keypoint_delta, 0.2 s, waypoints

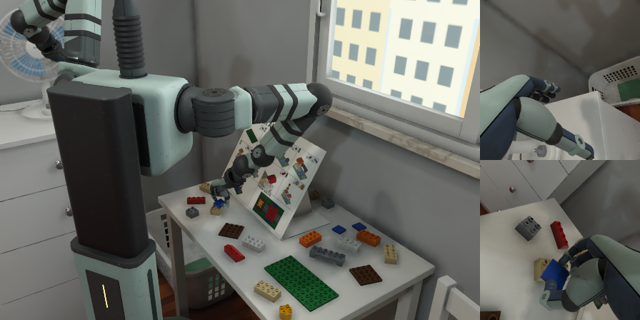R -78 749 1227, -7 100 0, -63 -4 77, 17, tips 14 18 91, 14 58 92, 5 38 53, -8 36 47. L -563 387 1425, 0 100 0, -41 0 -91, 81, tips 13 10 103, 18 -89 104, 3 -90 105, -11 -90 102. Base. Camera 792, -1 43 90, 100 1 0

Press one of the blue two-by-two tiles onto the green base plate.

R535503461488498508508500485t500507498i501492497m500500500r500500501 L500500500500500499500500500 B500500500
